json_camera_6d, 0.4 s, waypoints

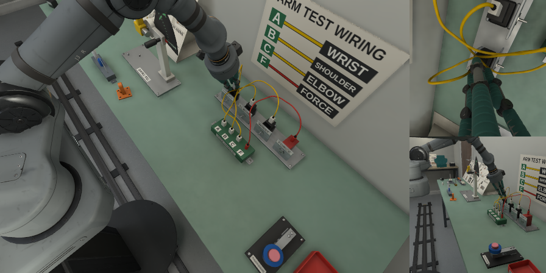R 109 -200 798, 33 20 92, 18 94 -27, 19. Base. Camera 706, 1 -49 -87
{"arm": {"position": [0.109, -0.200, 0.798], "rotation": [0.927, -0.257, -0.272, 0.181, 0.944, -0.274], "gripper": 0.019}, "base": [0.000, 0.000, 0.000]}

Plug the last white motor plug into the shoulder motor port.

{"arm": {"position": [0.109, -0.194, 0.809], "rotation": [0.928, -0.256, -0.270, 0.181, 0.944, -0.275], "gripper": 0.000}, "base": [0.000, 0.000, 0.000]}
